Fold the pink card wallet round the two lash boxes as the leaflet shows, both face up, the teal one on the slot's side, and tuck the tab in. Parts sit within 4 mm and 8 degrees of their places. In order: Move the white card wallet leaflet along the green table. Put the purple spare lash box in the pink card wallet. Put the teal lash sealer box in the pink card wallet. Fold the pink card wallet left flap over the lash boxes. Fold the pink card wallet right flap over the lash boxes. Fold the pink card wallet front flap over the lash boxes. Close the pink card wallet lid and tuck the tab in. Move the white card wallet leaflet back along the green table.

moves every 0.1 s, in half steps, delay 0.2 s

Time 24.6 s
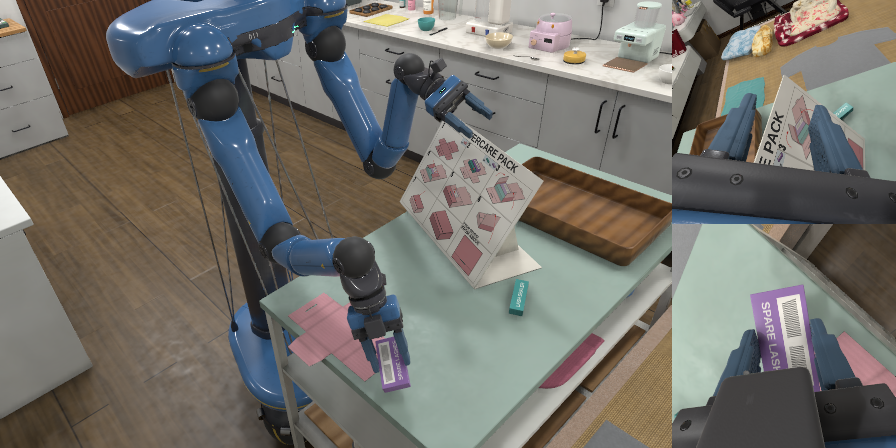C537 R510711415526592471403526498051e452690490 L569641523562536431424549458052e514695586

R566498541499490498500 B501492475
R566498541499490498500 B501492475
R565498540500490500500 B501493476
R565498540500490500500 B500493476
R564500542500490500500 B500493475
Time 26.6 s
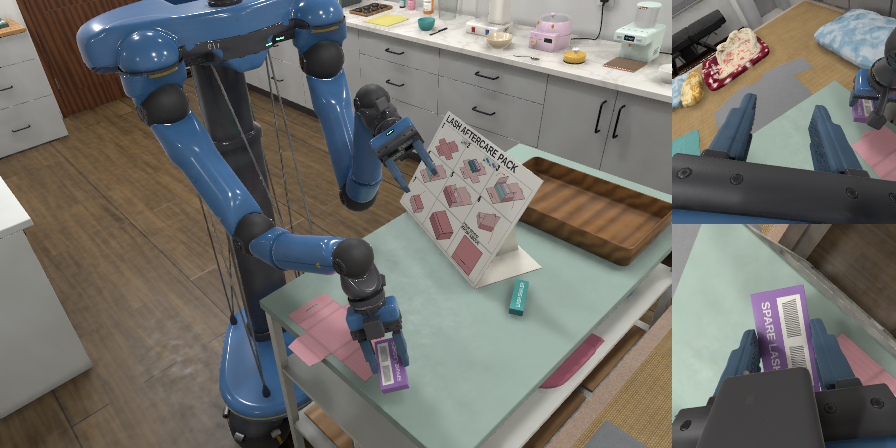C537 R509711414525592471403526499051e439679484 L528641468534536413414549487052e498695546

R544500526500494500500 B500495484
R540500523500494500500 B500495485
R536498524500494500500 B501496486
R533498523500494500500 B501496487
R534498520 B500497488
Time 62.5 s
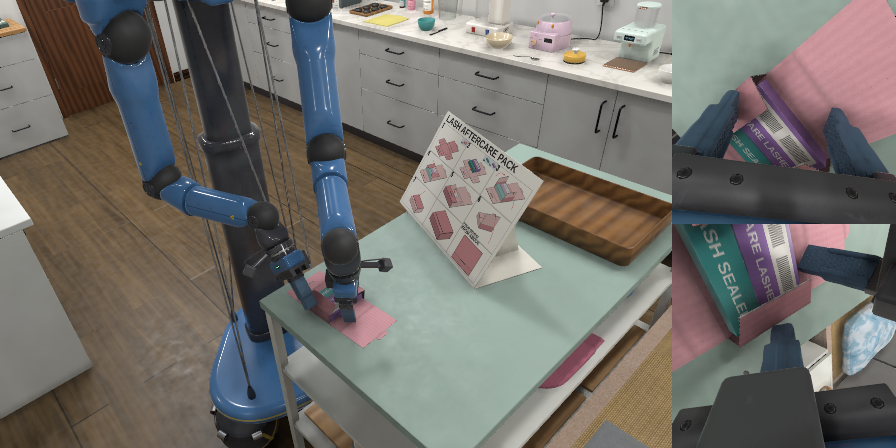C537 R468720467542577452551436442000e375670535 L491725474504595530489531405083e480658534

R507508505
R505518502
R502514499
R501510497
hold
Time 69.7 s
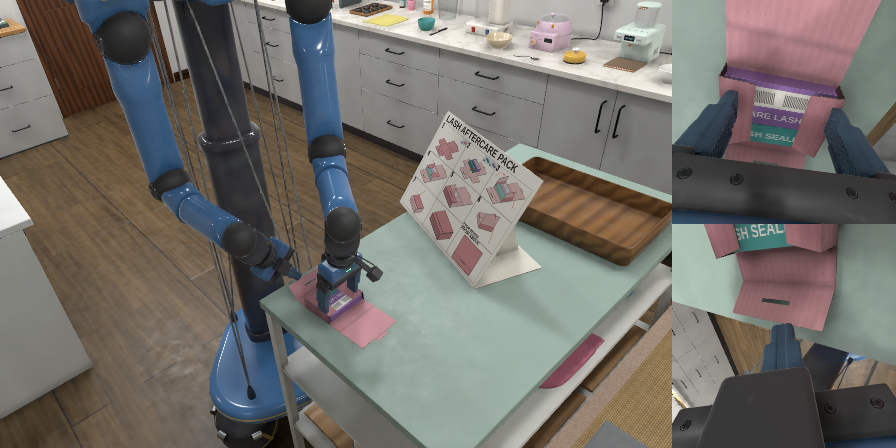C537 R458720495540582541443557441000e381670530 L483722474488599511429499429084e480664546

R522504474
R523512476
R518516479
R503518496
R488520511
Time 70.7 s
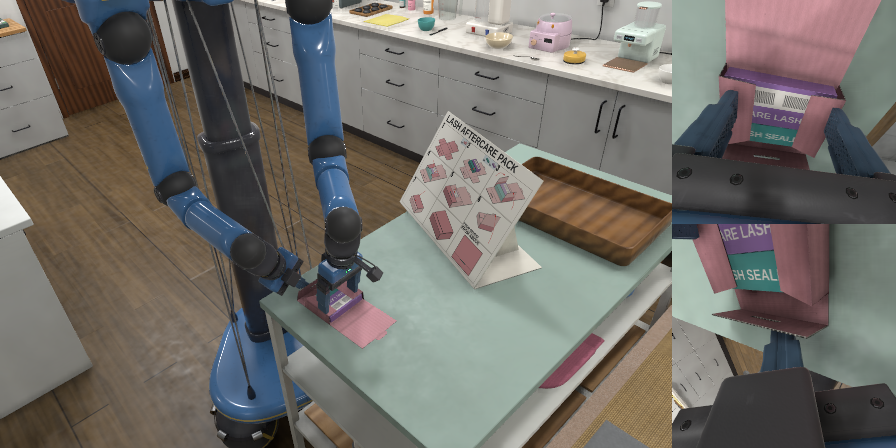C537 R462725490540582541443557441000e385670525 L483722474488599511429499429084e480664546

R504502495
R505494493
R504488495
R505484493
R507482492
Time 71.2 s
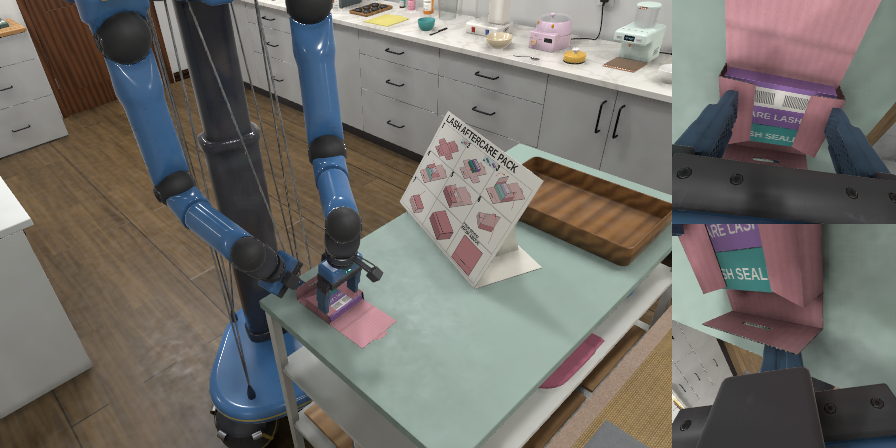C537 R461727491540582541443557441000e385670526 L483722474488599511429499429084e480664546

R509482488
R513482486
R515484482
R517488481
R517494481
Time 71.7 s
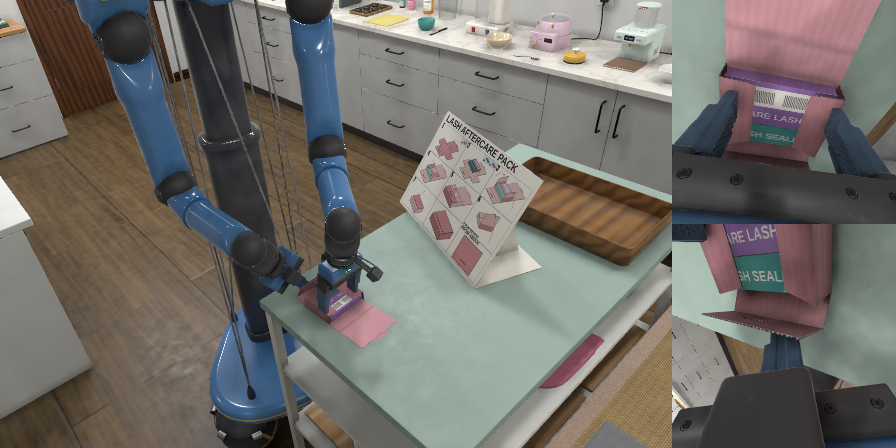C537 R463722489540582541443557441000e386670524 L483722474488599511429499429084e480664546

R517498481 L500512504504500500500
R513498486
R509494491
R509494491
R508496489
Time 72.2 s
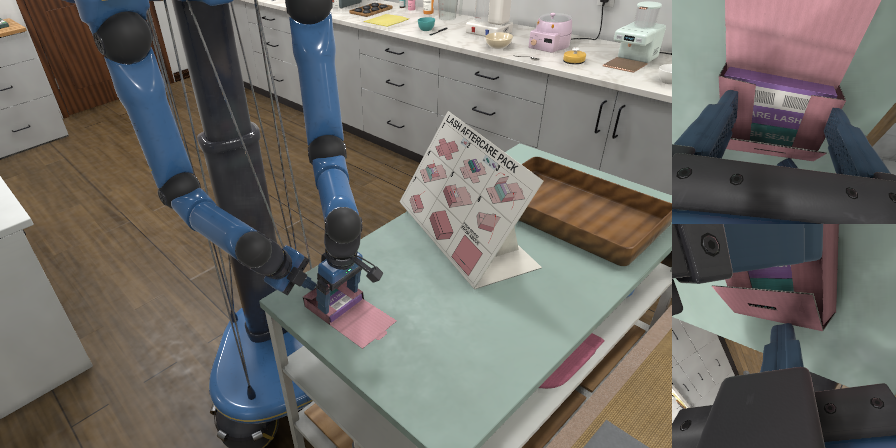C537 R467720485540582541443557441000e390669520 L483722474487599511429499429084e480663546

R505506493
R503514496
R504514495
R506512494
R503512496
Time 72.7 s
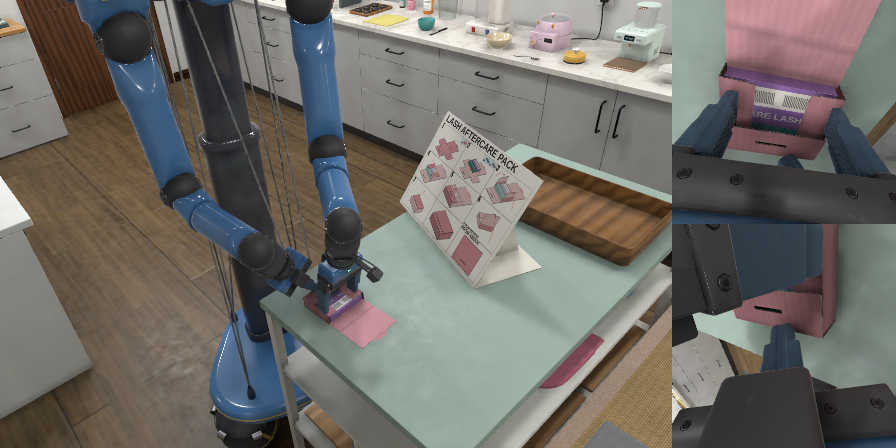C537 R468720484540582541443557441000e391668519 L483722474487599511429499429084e480663546

hold
hold
L502496504
L504482500504500498462
L515476482498504496500
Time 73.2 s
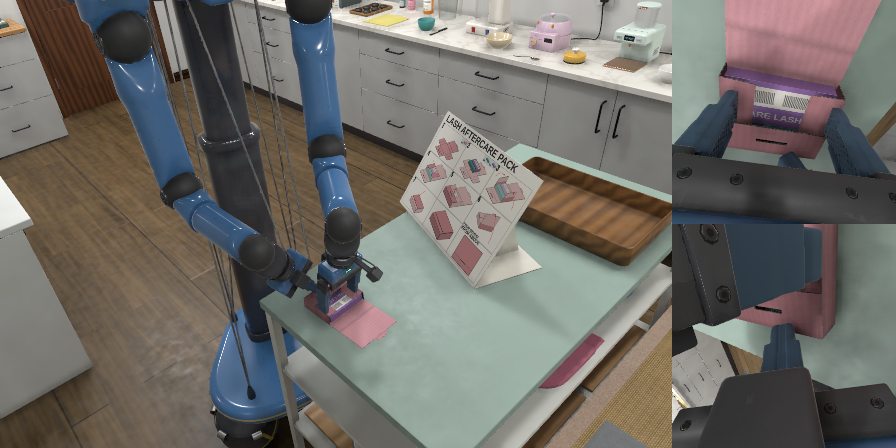C537 R468720483541582541443558441000e392668518 L483721474488599511429499429084e480663546

L528478464493506492500
L547490449491504491500
L563504440491502491500
L562516438490500490500
L554526445490500490500
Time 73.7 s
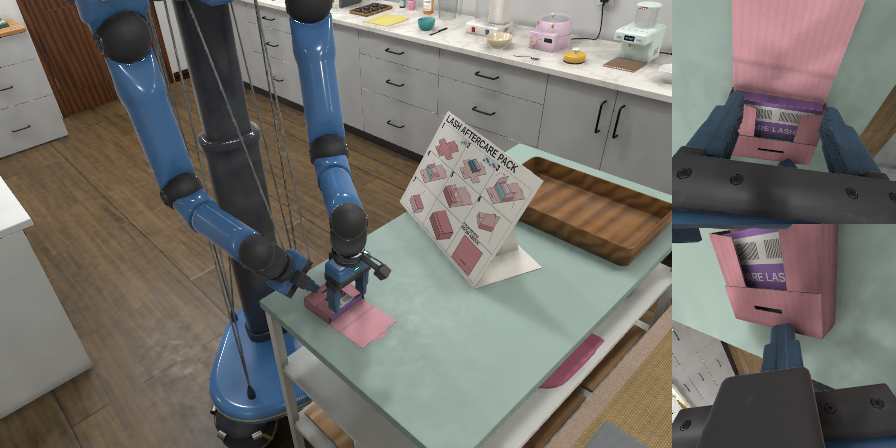C537 R468720483541582541444558441000e392668518 L491717466493600507427500432066e481661541

L540530457492500493500
L528528468494500497500
L515518482496500497500
hold
hold
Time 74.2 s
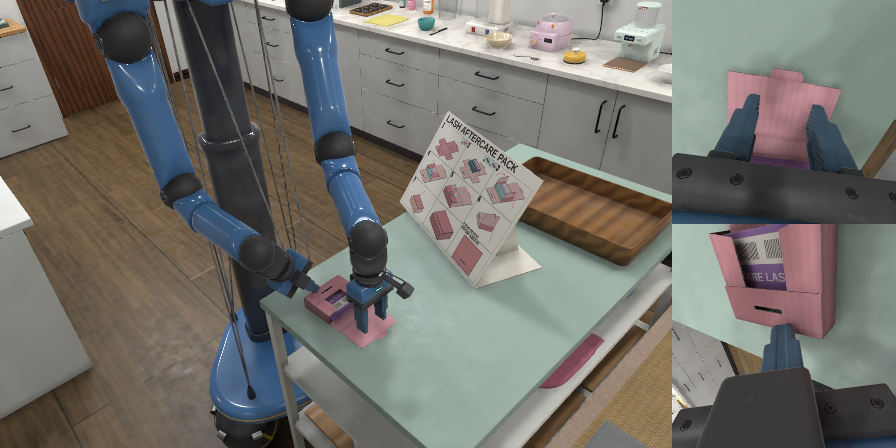C537 R469720483541582541444558441000e392668518 L502723454500600501427500432046e486656532

hold
L521508479500498500500
L539516463498496501500
L537516464
L524516478
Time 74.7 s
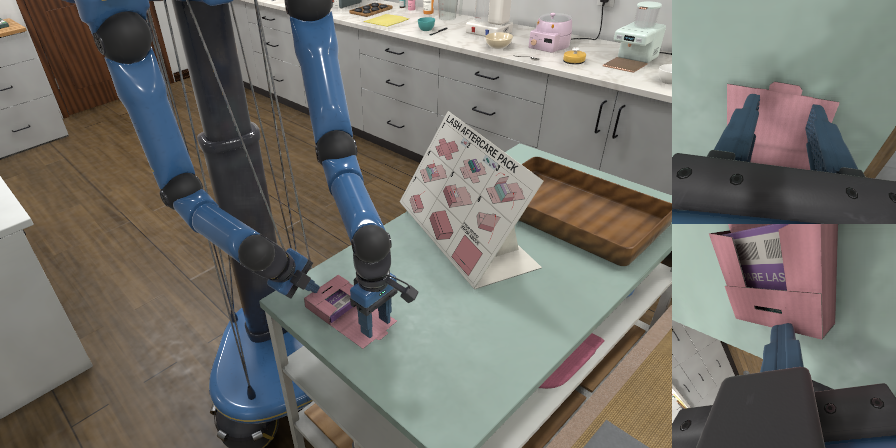C537 R469720483541582541444558441000e392668518 L505725451500600500427500431046e487654529

L510514490
L501512497
L499508498
L499506498500500500476
hold
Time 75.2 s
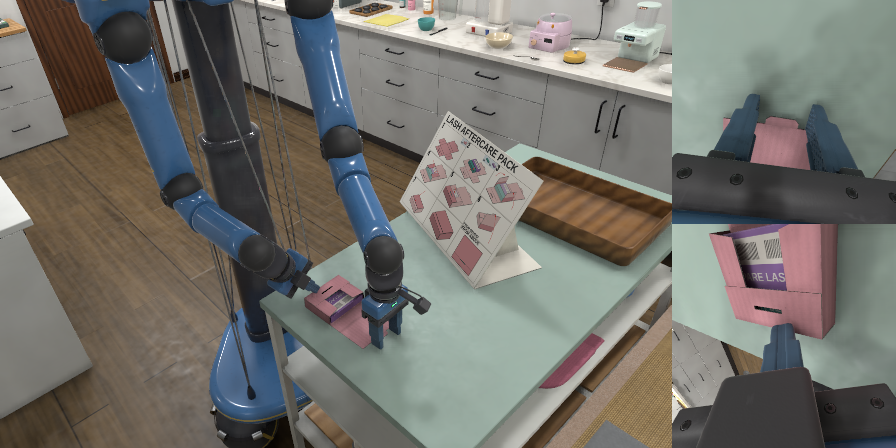C537 R469720483541582541444558441000e392668518 L509728448500600500428499431046e490648522

hold
hold
hold
R500512500
L500502500499500498500
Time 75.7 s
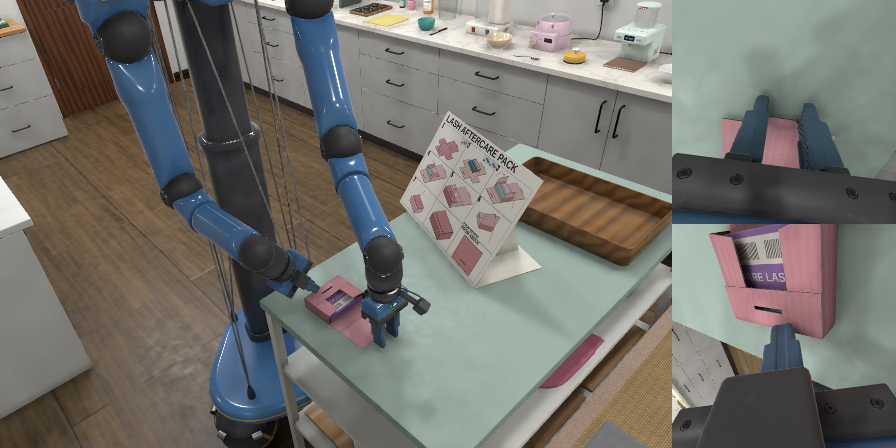C537 R469720483541582541444558441000e392668518 L509729448500600500428500431031e490648522

L501502497490500490500
L499500498479500479500
L500498500475500475500
L500498500475500475500
L500498500475500475500
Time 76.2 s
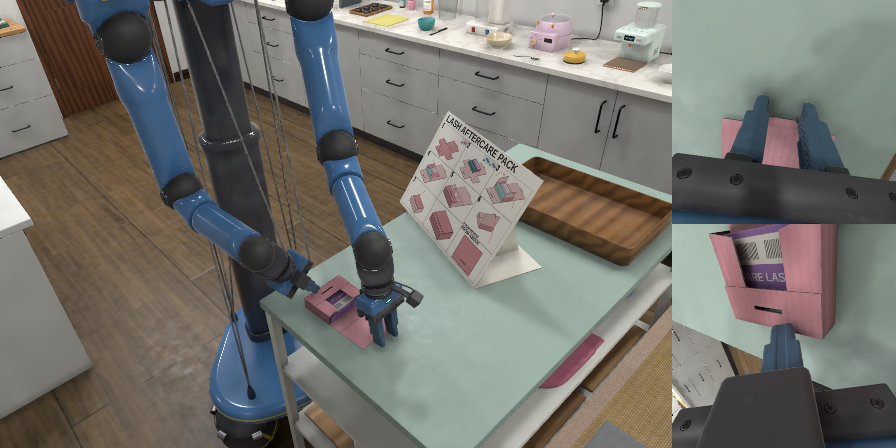C537 R469720483541582541444558441000e392668518 L509728448511599488428500431031e487653529

L500498500475500475500
L498498501476500477500
L498498501476500477500
L499498503476500477500
L499498503479500479513
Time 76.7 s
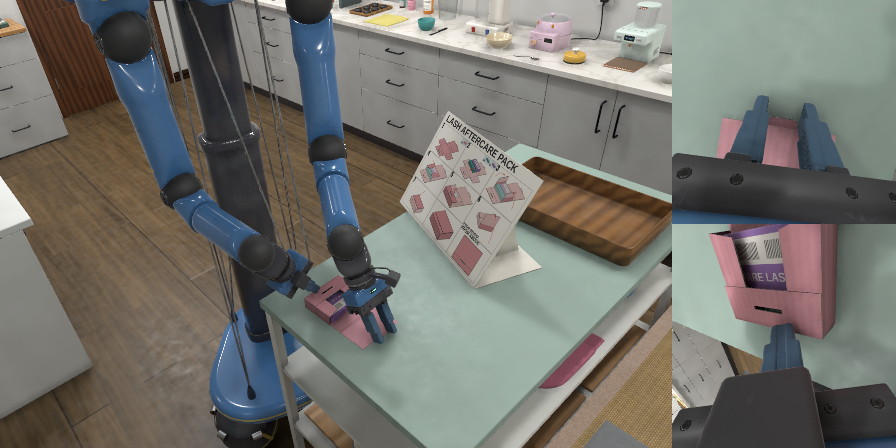C537 R469720483541582541444558441000e392668518 L509727448534587465428500430031e480663545

L498498501490502490500
hold
hold
L502502499504500503500
L506504494514500513500
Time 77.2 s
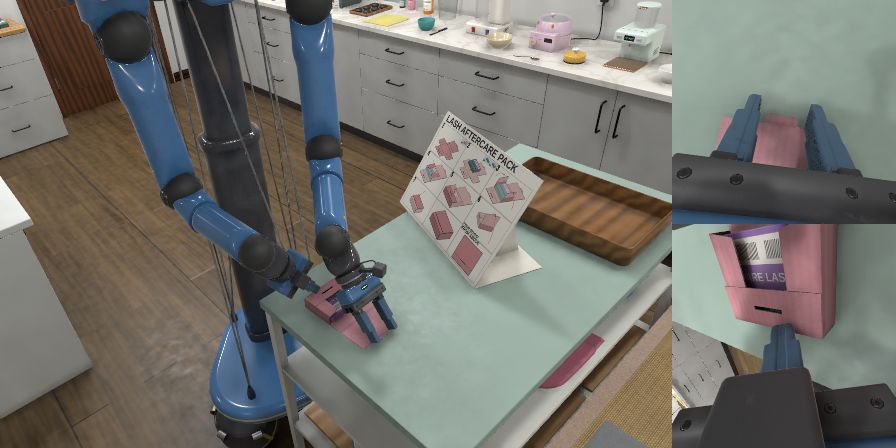C537 R469720483541582541444558441000e392668518 L508726448543578454428500431043e477666553

L509504491525500525500
L511502487533500530500
L512504489533500532500
L516506496533500532500
L519508506533500532500
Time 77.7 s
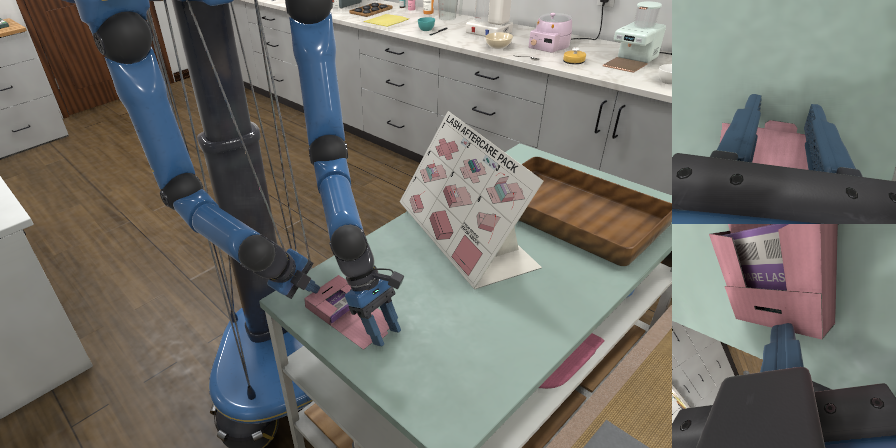C537 R469720483541582541444558441000e392668518 L510727447528592471428500431044e481662544

L521506513533500530500
L520506519529500528500
L509504516517500518500
L499502510
L494500506
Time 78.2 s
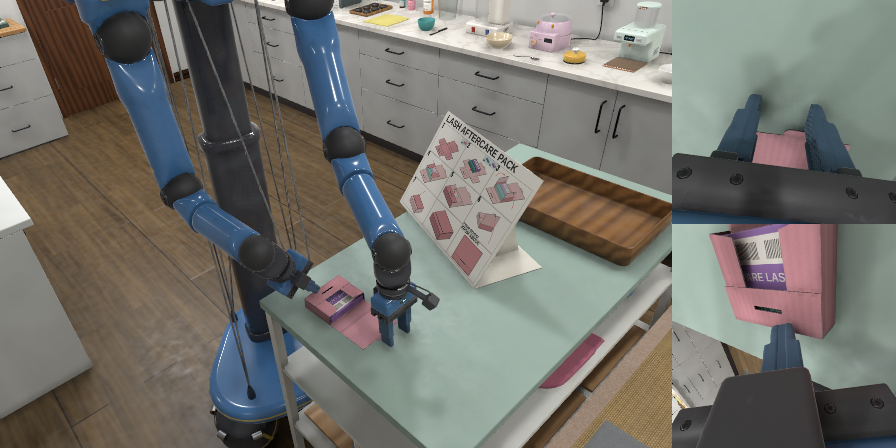C537 R469720483541582541444558441000e392668518 L515729450501600499428499431044e492650525

L494498506502500499500
L494498506
L492498507
L490502510
L490504510
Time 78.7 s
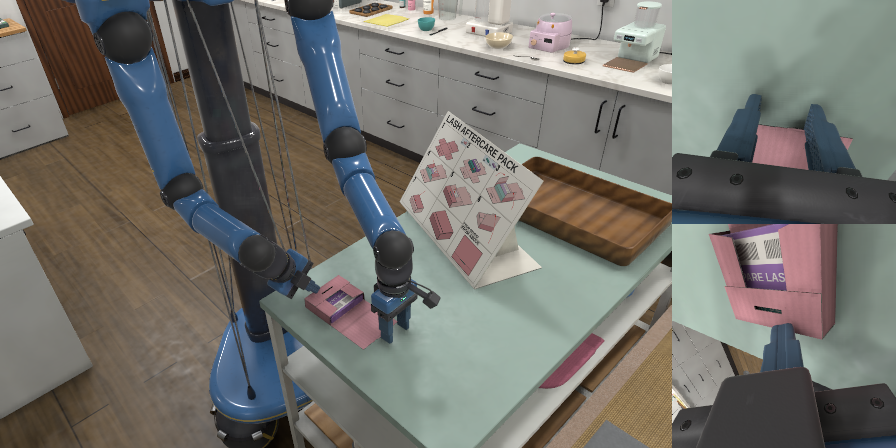C537 R469720483541582541444558441000e392668518 L514727451500600499428500431043e492650525

L491504509
L492506507
L494508506
L496504500
L493498492
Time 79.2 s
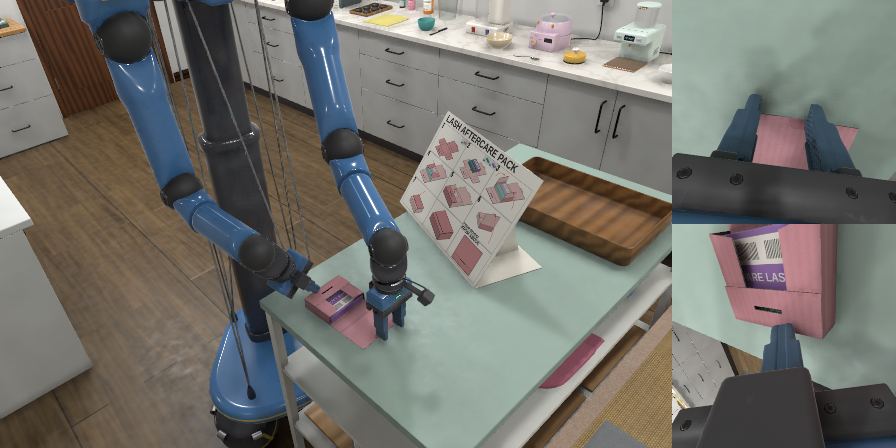C537 R469720483541582541444558441000e392668518 L512728453500600500428500431043e490653528

L490490485
L487488477
L490492474
L500502475
L506512483
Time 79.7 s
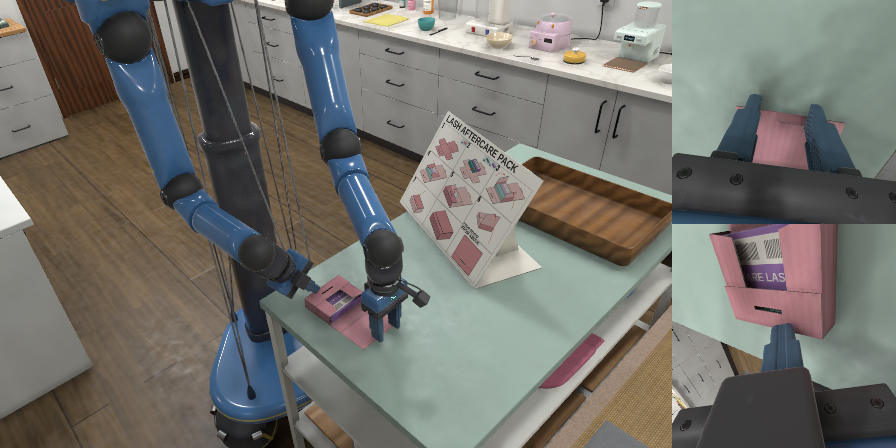C537 R469720483541582541444558441000e392668518 L509726450500600500428500431044e490651526

L506510490
hold
hold
hold
hold
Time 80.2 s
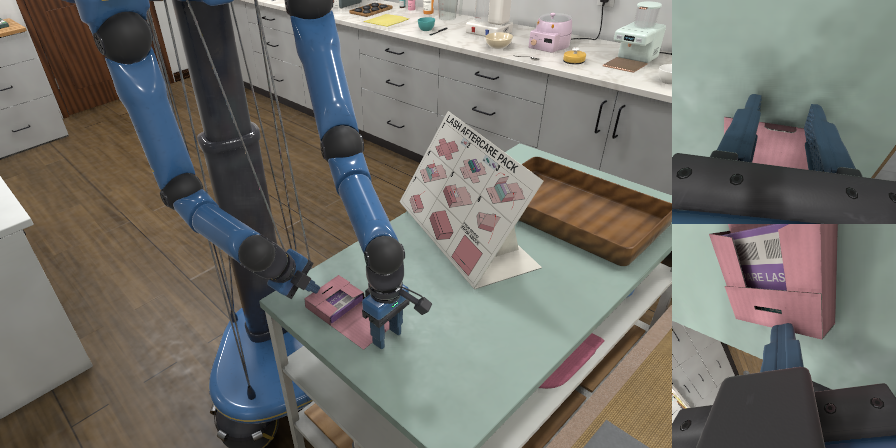C537 R469720483541582541444558441000e392668518 L509728447500600500428500431044e491647521

hold
L501506497
L501510497
L498508501
L494504506
L494498506
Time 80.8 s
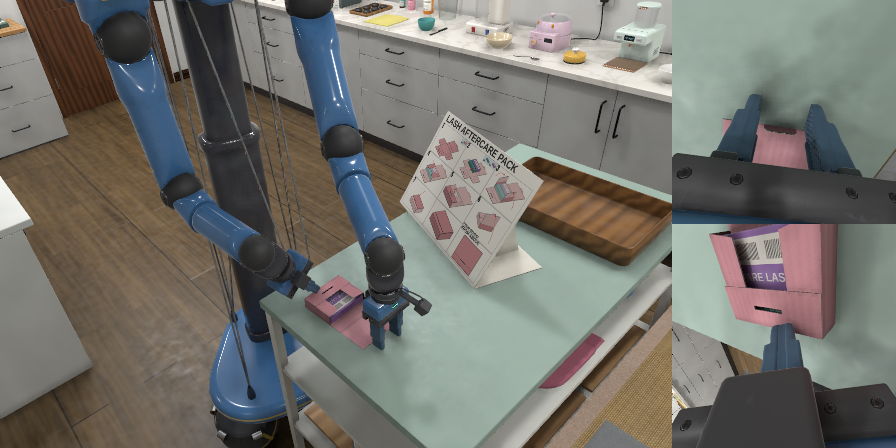C537 R469720483541582541444558441000e392668518 L509729447500600500428500431044e491647521

L498494501
L503498496
L505506493
L503506496
L497502504
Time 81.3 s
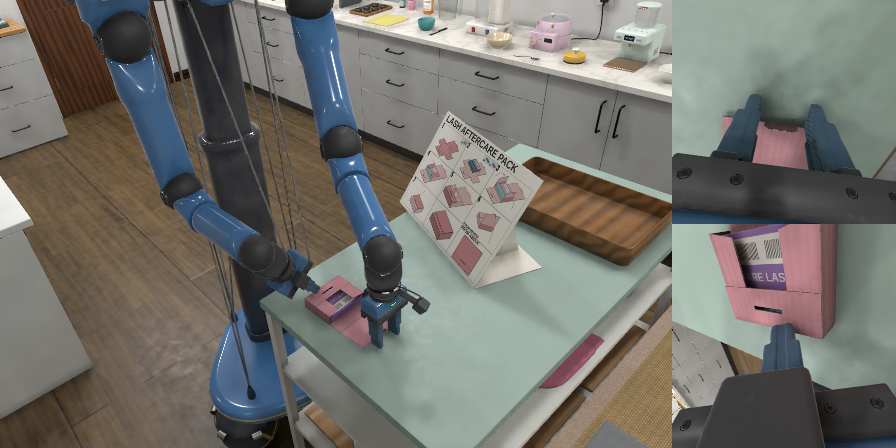C537 R469720483541582541444558441000e392668518 L509728448500600500428500431044e490648522

L496498505
L498492501
L498486501
L496482502
L496476505
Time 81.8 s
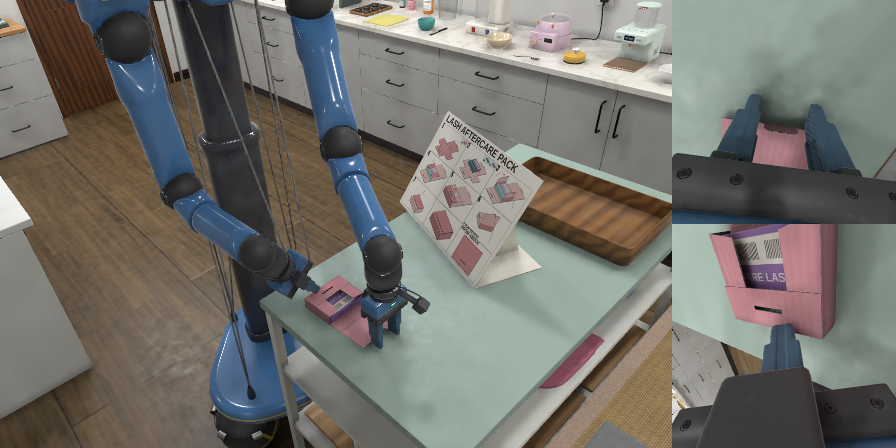C537 R469720483541582541444558441000e392668518 L509728448500600500428500431044e490648523

L492472507
L488472511
L485472515
L483474519
L481476520
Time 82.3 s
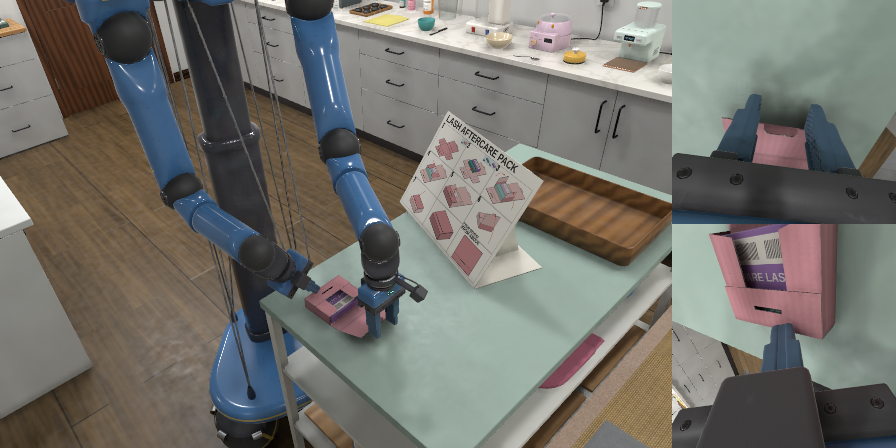C537 R469720483541582541443558441000e392668518 L507720449500600499428500431044e489652527

L479480521
L479488523
L479510523
L479534521
L482548517
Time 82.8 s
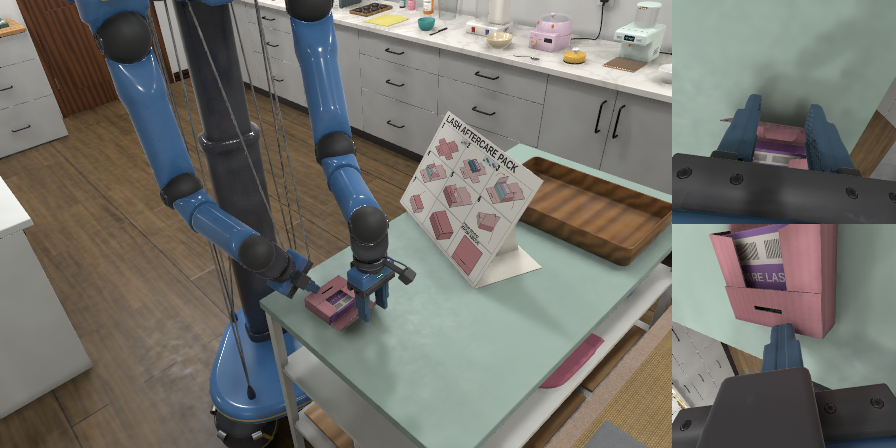C537 R469720483541582541444558441000e392668518 L502714455500600500428500431044e486656533

L485552515
L486560517
L486570517
L494526501
L496506505
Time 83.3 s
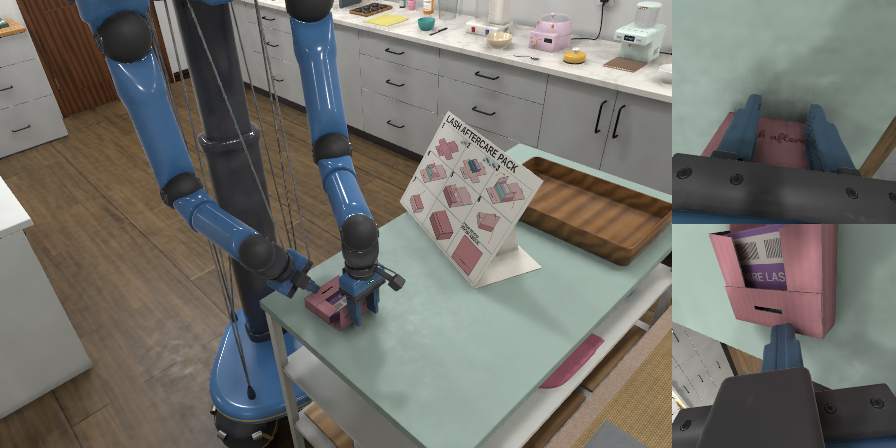C537 R469720483541582540444558441000e392668518 L497725460500600500428500431044e483659538

L499494503
L499488503
L498484501
L496482505
L492482507
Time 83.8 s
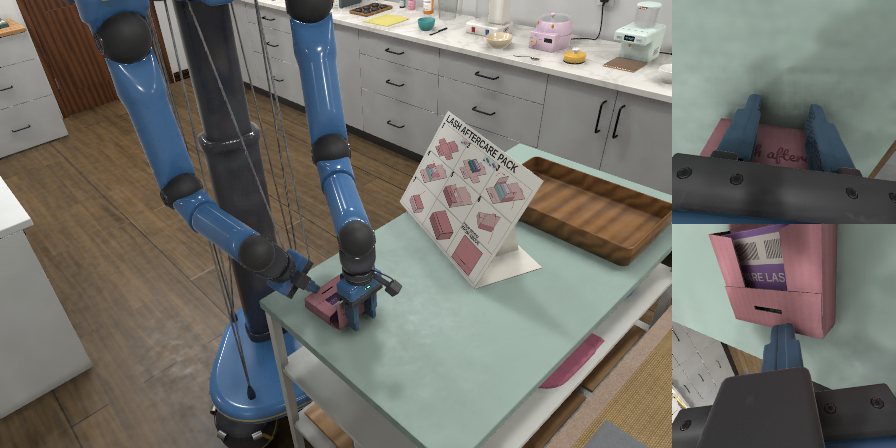C537 R469720483541582541444558441000e392668518 L496727461500600500428500431044e483660539

L490484510
L489488513
L487490514
L488494511
L490496508
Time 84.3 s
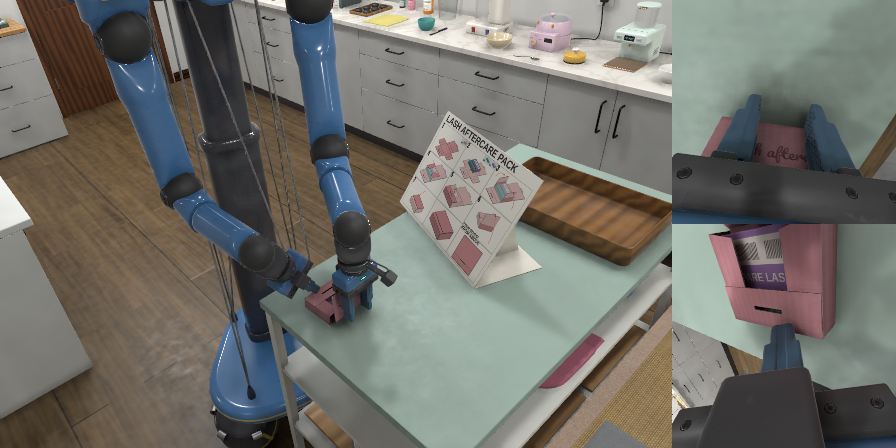C537 R469720483541582541444558441000e392668518 L494722463500600499428500431044e482662542

L493492508
L493488508
L490486508
L488486511
L487488514
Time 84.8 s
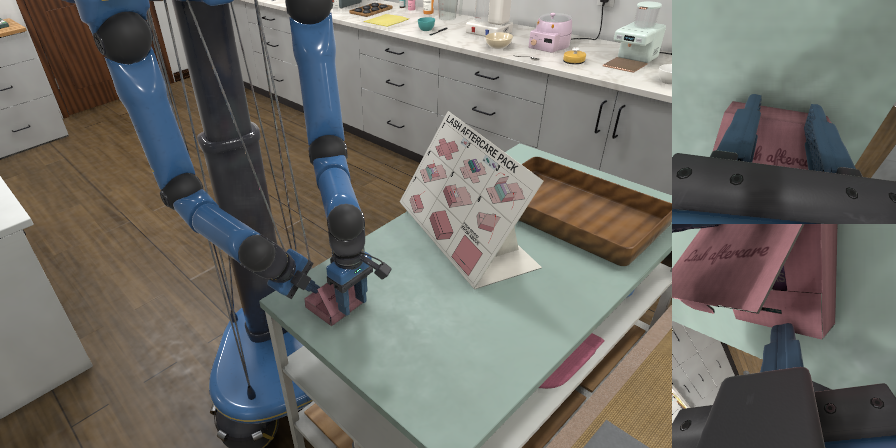C537 R469720483541582541444558441000e392668518 L491720466500600500428500431044e480663545

L489492513
L490498510
L489502509
L494502506
hold
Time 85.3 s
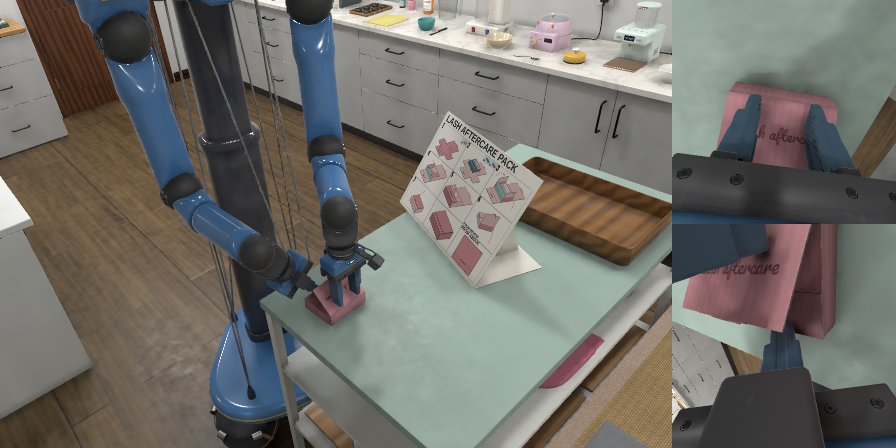C537 R469720483541582541444558441000e392668518 L488717470500600500428500431044e479665549

hold
hold
hold
hold
L504502498
hold
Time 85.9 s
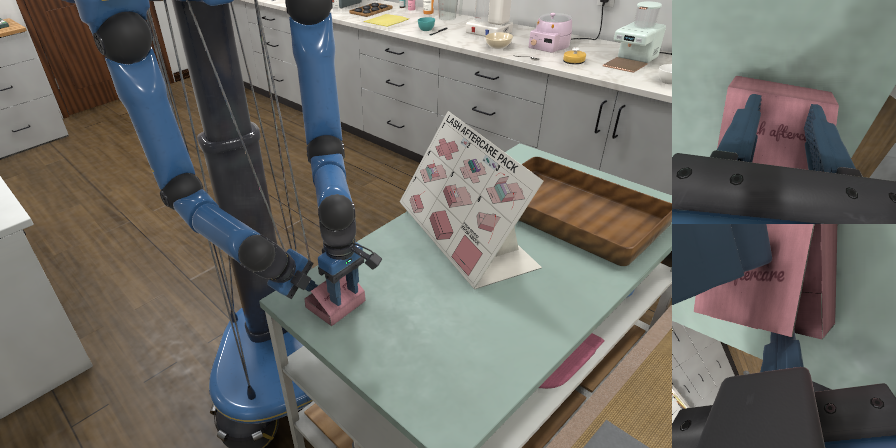C537 R469720483541582541444558441000e392668518 L487717471500600500428500431043e479665550

L501502497
hold
hold
L502506499
L502512499
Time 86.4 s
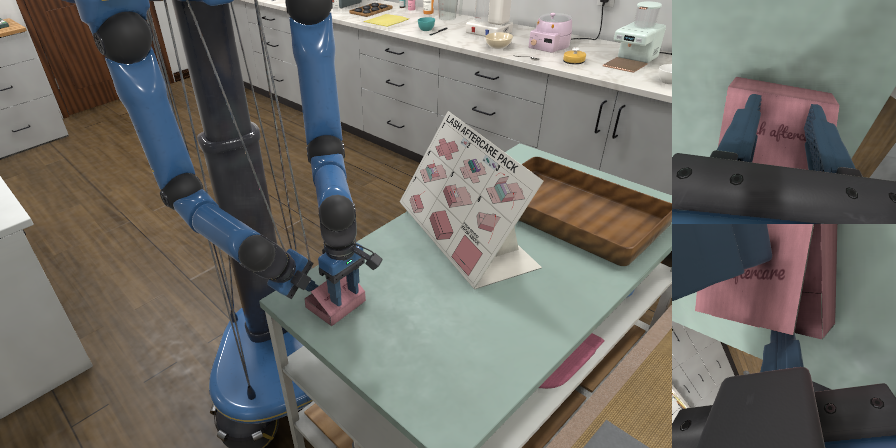C537 R469720483541582541444558441000e392668518 L487717471500600500428500431044e479665550

L502512499
L501510497
L501510497
L499508498
L500508500
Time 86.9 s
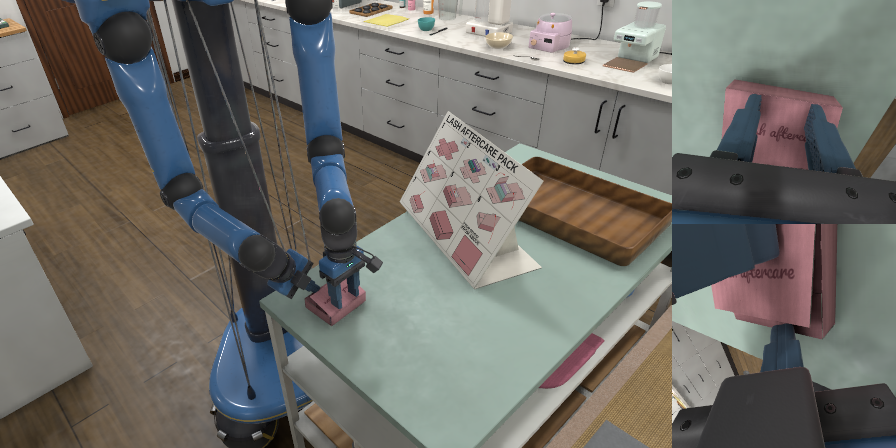C537 R469720483541582541444558441000e392668518 L487719471500600500428500431044e479665550

L500510500
L500508500
L500508500
hold
L500506500
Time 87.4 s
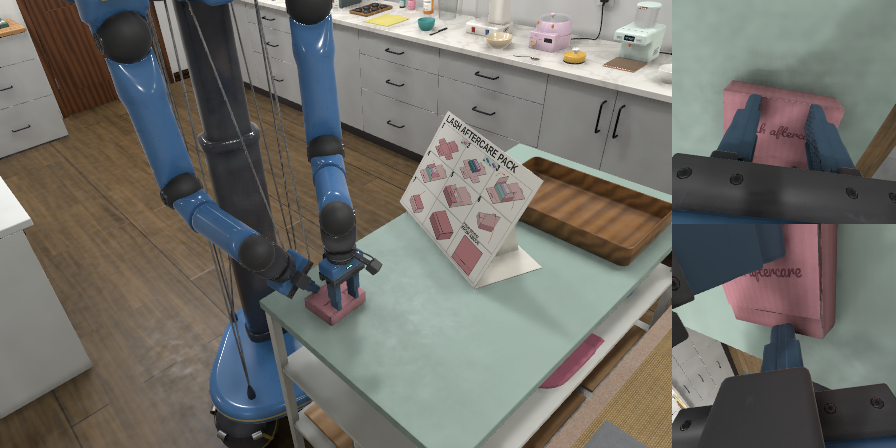C537 R469720483541582541444558441000e392668518 L487721471500600500428500431043e479665550

L500500500
L500490500
L501480497
L501476497
L502484499
hold
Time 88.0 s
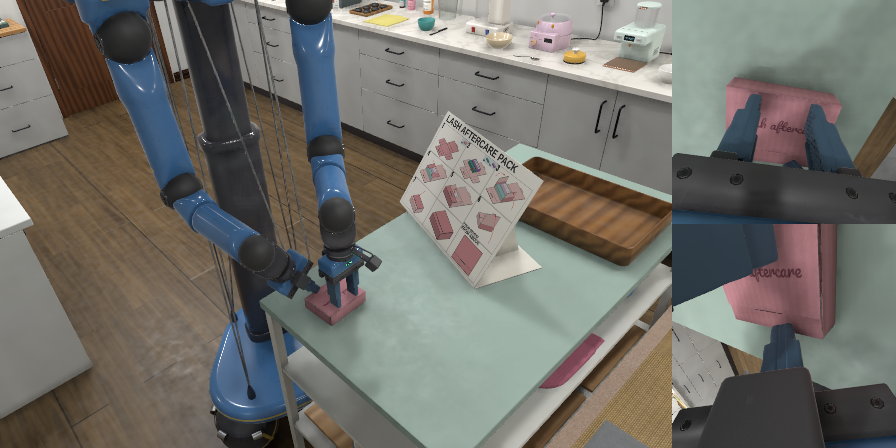C537 R469720483541582541444558441000e392668518 L487718471500600500428500431044e479665550

hold
hold
R494488497 L501480497
R487466493 L503460496500496500503
R484446495 L509464491496482502500
R479442503500500500540 L516476484496464505500
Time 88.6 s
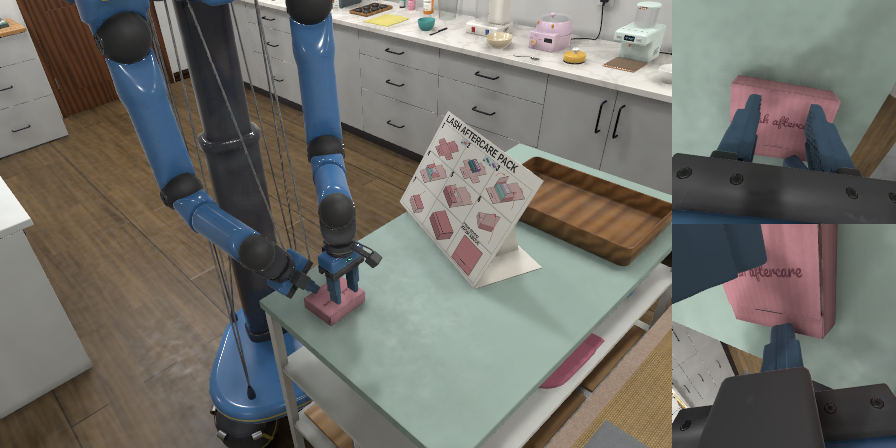C537 R468719483540582541443557441000e392668518 L487715471500600500428500431044e479665550

R468442508500500500540 L525476475495442507500
R458446511501500502540 L535472467494426510500
R450454509503500501540 L538468465495420512500
R444462510502498499540 L537468468496420514500
R448474510500498500540 L535468469497420515500
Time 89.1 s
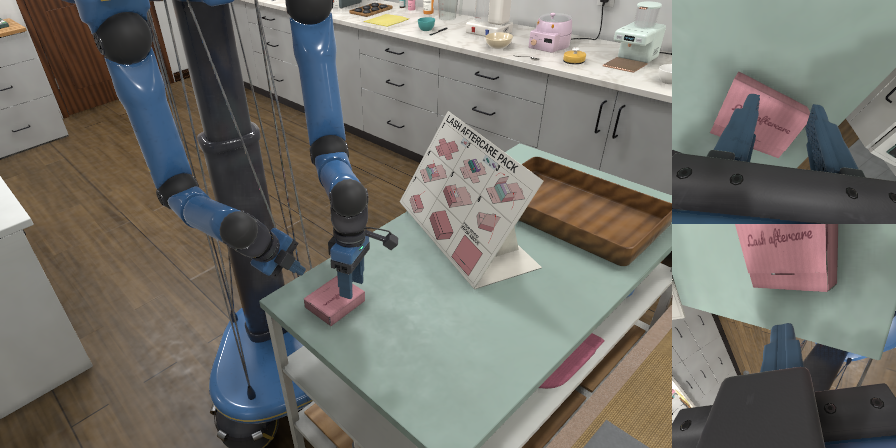C537 R461704483540582540443557441000e388669521 L493706465495600494463493407047e482663545

R459484509500500500540 L535468469497420515500
R478492505500500500540 L535468472498420517500
R495498503501500502538 L535468472499420519500
L536468474501422522500
L536468474502422524500
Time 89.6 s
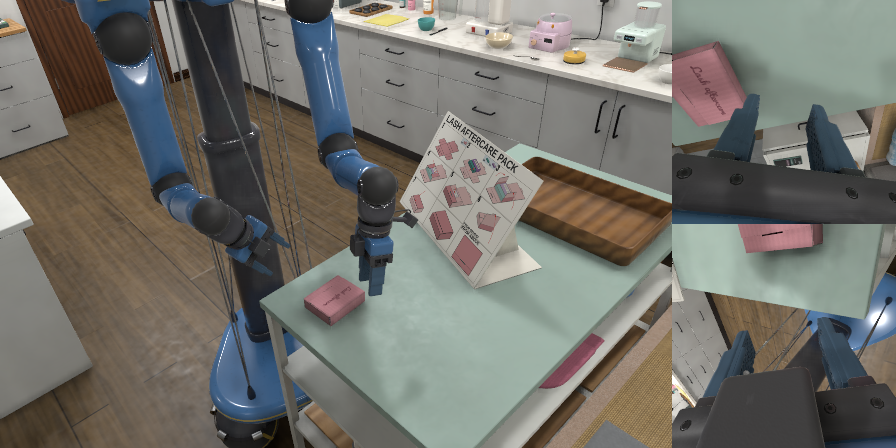C537 R449697485541582540443557441071e383670526 L503697456488598485540491409047e488660539

L533468477504422523500
R498500501 L531468478505422525500
L532468480506424527500
L533466482506424528500
L532466483508424532500
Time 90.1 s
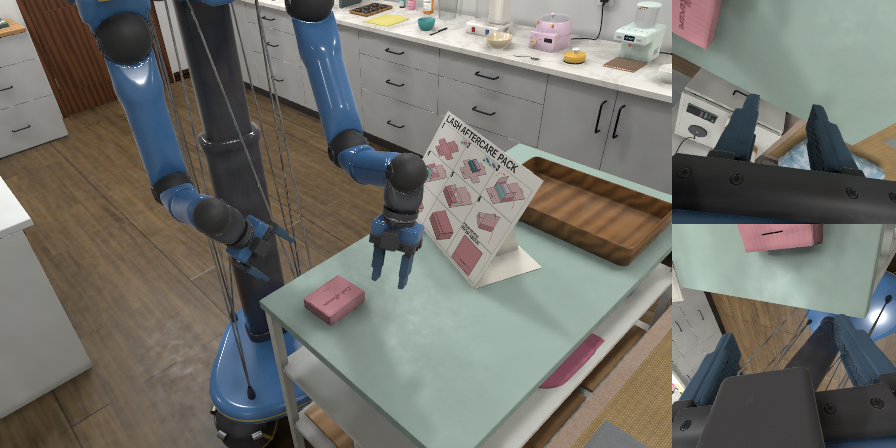C537 R449698485540582541443557441094e383670526 L512688449481595476592509461047e494656534

L530468484508424532500
L531468485511426533500
R500500500 L529468486512428534500
L530466488513428536500
L528466489514428538500
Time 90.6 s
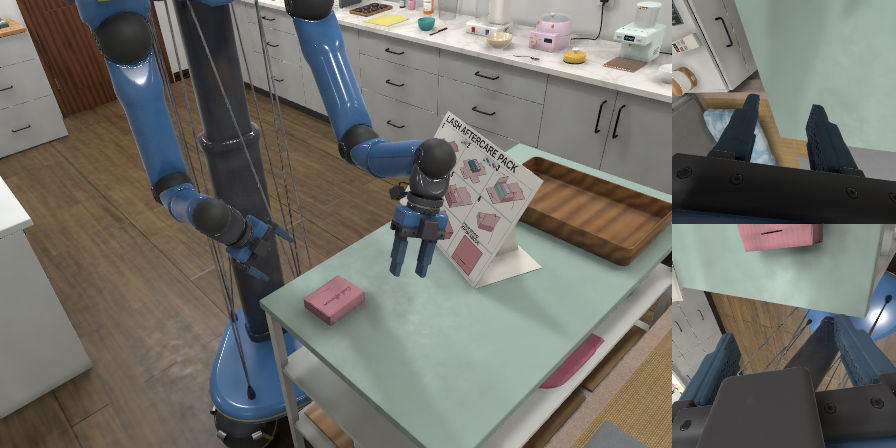C537 R449698485540582541443557441094e383670526 L521679445474591467587537532047e501651531

L529466491514428538500
L527466492515430540500
L528466494516432541500
L528466494519432542500
L528468496520434544500
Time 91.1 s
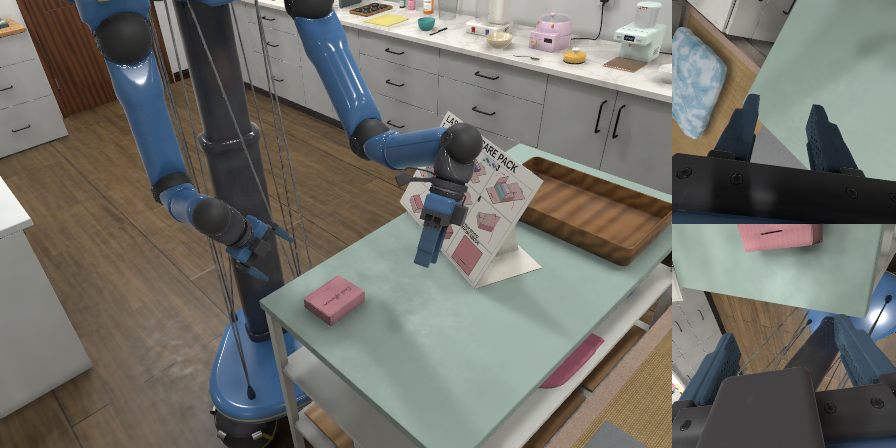C537 R449698485540582541443557441094e383670526 L529670442467585459529551581047e508647529

L526466497520436544500
L525466500521436546500
L525466500522436547500
L526466502523438549500
L524466503523440551500
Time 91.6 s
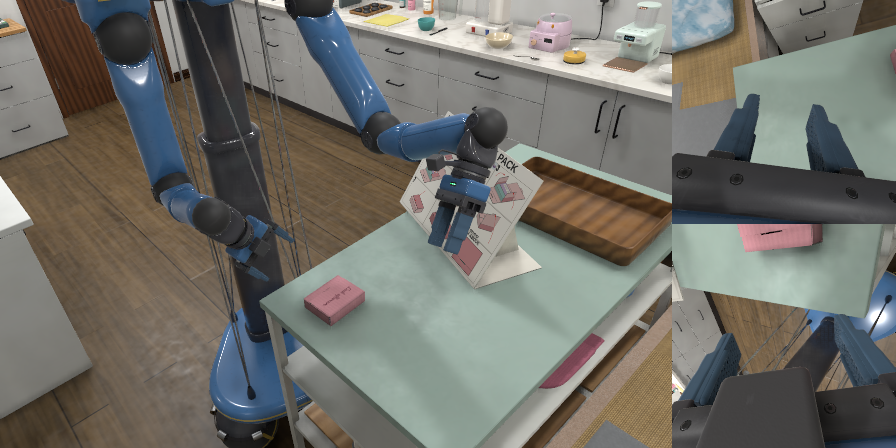C537 R449698485540582541443557441094e383670526 L537661441461578451456531584047e515643529

L523466504523440551500
L523466505525442550500
L522468506525446550500
L520472507523452547500
L515478506517466534500
